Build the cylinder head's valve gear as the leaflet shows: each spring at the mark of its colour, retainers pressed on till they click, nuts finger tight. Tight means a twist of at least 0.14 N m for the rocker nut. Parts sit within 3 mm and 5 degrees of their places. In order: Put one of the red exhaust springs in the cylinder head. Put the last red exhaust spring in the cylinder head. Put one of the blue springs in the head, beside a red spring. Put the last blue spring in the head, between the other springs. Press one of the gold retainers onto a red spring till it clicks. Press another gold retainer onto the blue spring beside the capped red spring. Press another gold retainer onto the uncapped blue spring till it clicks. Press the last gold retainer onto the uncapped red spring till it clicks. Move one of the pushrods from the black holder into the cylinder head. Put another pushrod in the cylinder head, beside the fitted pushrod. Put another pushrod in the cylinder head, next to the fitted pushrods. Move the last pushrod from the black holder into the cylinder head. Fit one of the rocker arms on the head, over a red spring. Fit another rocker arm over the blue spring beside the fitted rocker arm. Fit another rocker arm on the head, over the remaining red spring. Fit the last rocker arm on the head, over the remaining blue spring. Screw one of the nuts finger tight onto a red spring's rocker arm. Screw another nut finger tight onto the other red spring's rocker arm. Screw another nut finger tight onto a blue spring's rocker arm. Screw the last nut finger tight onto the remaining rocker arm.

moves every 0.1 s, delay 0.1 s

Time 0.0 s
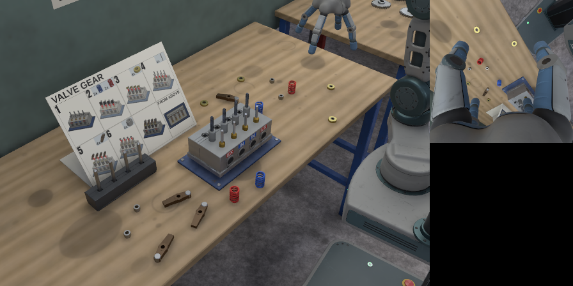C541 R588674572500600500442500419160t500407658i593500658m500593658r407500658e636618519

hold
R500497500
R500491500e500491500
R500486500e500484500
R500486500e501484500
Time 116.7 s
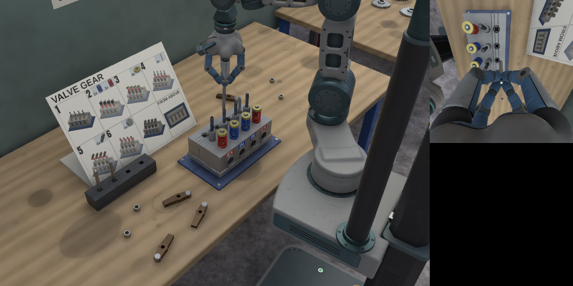C541 R508686531500600500497500600006t500487657i513500657m500512658r488500658e576612507

hold
R500500500
hold
hold
R505503497
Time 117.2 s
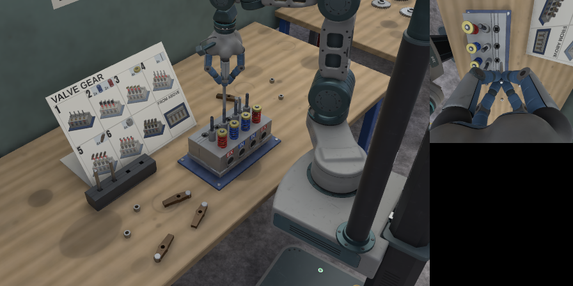C541 R508686531500600500497500600006t500487657i513500658m500512657r488500658e576612507

R509506493
R509509494
R505511496
R502511499
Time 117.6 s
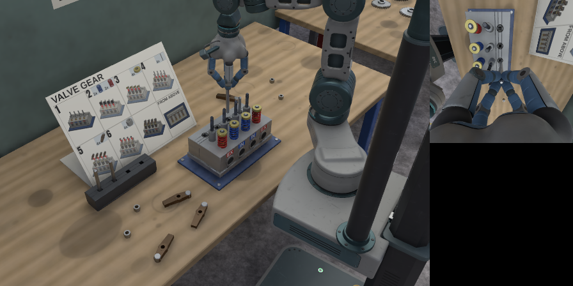C541 R511689529500600500497500600006t500487657i513500658m500512657r488500658e579612506

R500510500i494499497m501495497
R500509500
R500509500
R500511500
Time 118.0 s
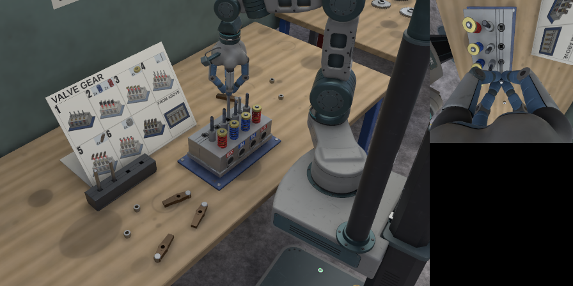C541 R511693529500600500497500600006t500487657i513500657m500512657r488500658e578612506

R500514500
R500517500e498502505
R500518500
R501519499
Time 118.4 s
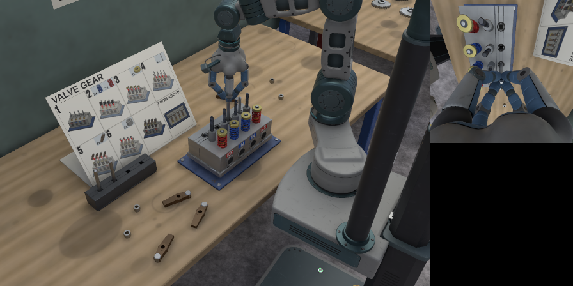C541 R511699529500600500497500600006t500487657i513500657m500512657r488500658e577612508

R500519499
R500515500i494499497m501495498r506499496
R501510500
R501505500
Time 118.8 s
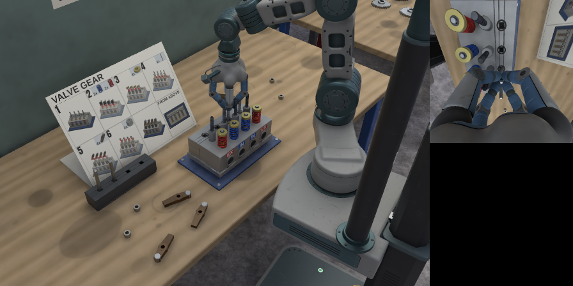C541 R512707529500600500497500600007t500487657i513500657m500512657r488500657e574613509

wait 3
Ri496499498m501496498r505499498
Rt500501500i499500500m500499500r502500500
Rt500499500i501500500m500501500r499500500
R499500500t500497500i503500500m500503500r497500500
Rt500495499i505500499m500505499r495500499
